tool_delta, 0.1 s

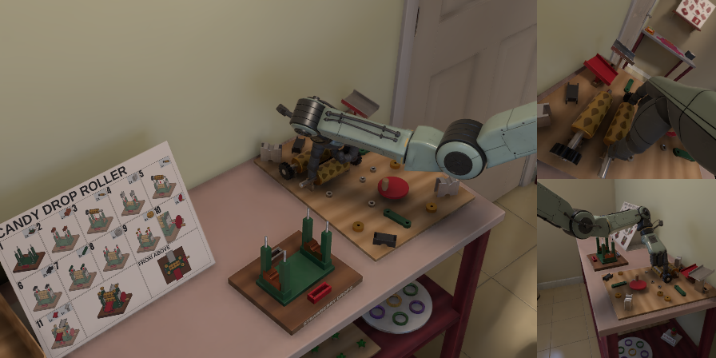R 153 1298 1555, -8 99 10, 78 0 63, 67, tips 20 -2 149, 19 115 150, 8 52 89, -14 48 80. Base. Camera 1358, 0 66 75, 100 0 0

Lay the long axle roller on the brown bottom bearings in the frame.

R499500502500500500482t500513500i500487501m500500499r500500499 B500500500
